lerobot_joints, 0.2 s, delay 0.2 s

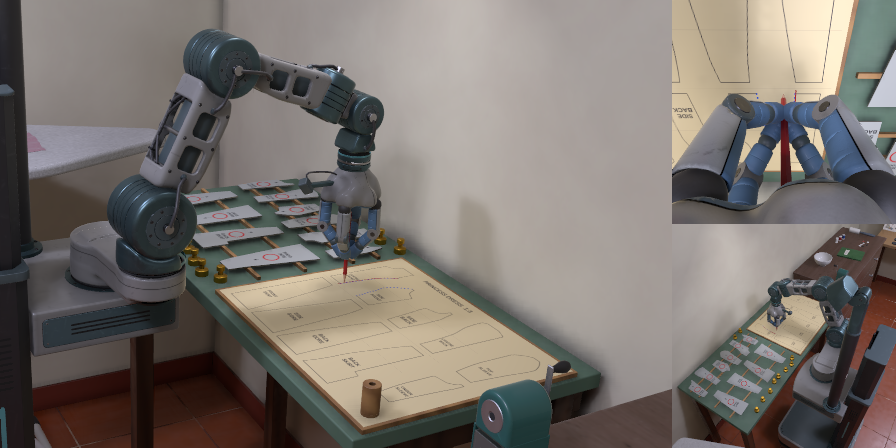R joints 86 -89 19 99 0 62 -41, 460 -144 77, 0 0 -100, 71 70 0, 1, tips 0 -10 156, 10 0 157, 0 10 156, -10 0 156. Torso joints 500. Base. Camera -473 -1566 770, 50 79 -35, 86 -51 7
{"j1.pos": 85.8, "j2.pos": -88.7, "j3.pos": 18.7, "j4.pos": 99.0, "j5.pos": -0.5, "j6.pos": 62.4, "j7.pos": -41.1, "grip.pos": 1, "thumb_x.pos": 0.0, "thumb_y.pos": -9.9, "thumb_z.pos": 155.9, "index_x.pos": 9.7, "index_y.pos": 0.0, "index_z.pos": 156.6, "middle_x.pos": 0.0, "middle_y.pos": 9.9, "middle_z.pos": 156.5, "ring_x.pos": -9.5, "ring_y.pos": 0.0, "ring_z.pos": 156.4, "t1.pos": 500.2, "forward.pos": 0.0, "left.pos": 0.0, "turn_left.pos": 0.0}

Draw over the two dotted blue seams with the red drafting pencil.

{"j1.pos": 86.9, "j2.pos": -84.5, "j3.pos": 19.9, "j4.pos": 98.0, "j5.pos": -0.4, "j6.pos": 62.3, "j7.pos": -46.6, "grip.pos": 0, "thumb_x.pos": 0.0, "thumb_y.pos": 15.2, "thumb_z.pos": 138.8, "index_x.pos": -31.4, "index_y.pos": 0.0, "index_z.pos": 118.2, "middle_x.pos": 0.0, "middle_y.pos": -32.0, "middle_z.pos": 116.6, "ring_x.pos": 31.5, "ring_y.pos": 0.0, "ring_z.pos": 118.2, "t1.pos": 500.2, "forward.pos": 0.0, "left.pos": 0.0, "turn_left.pos": 0.0}
